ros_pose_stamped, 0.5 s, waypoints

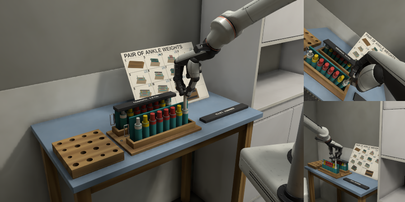R 451 284 969, 4 3 -100, 87 49 5, 0, tips 22 56 176, 34 76 177, 8 79 177, -14 61 80, -31 59 72. Base. Camera -548 593 1357, 91 -16 -38, -18 -98 -1
pose: {position: {x: 0.4513, y: 0.2842, z: 0.9694}, orientation: {x: 0.503, y: 0.864, z: 0.022, w: 0.012}}
gripper: {position: 0.0000}
thumb: {thumb_x: 0.0218, thumb_y: 0.0562, thumb_z: 0.1756}
index: {index_x: 0.0339, index_y: 0.0762, index_z: 0.1771}
middle: {middle_x: 0.0084, middle_y: 0.0788, middle_z: 0.1766}
ring: {ring_x: -0.0141, ring_y: 0.0608, ring_z: 0.0795}
little: {little_x: -0.0309, little_y: 0.0591, little_z: 0.0725}
base: {forward: 0.0000, left: 0.0000, turn_left: 0.000}

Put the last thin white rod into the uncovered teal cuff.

pose: {position: {x: 0.4503, y: 0.2828, z: 0.9401}, orientation: {x: 0.507, y: 0.861, z: 0.028, w: 0.010}}
thumb: {thumb_x: 0.0222, thumb_y: 0.0650, thumb_z: 0.1725}
index: {index_x: 0.0329, index_y: 0.0727, index_z: 0.1758}
middle: {middle_x: 0.0083, middle_y: 0.0731, middle_z: 0.1737}
ring: {ring_x: -0.0146, ring_y: 0.0605, ring_z: 0.0793}
little: {little_x: -0.0302, little_y: 0.0583, little_z: 0.0728}
base: {forward: -0.0001, left: -0.0001, turn_left: 0.000}
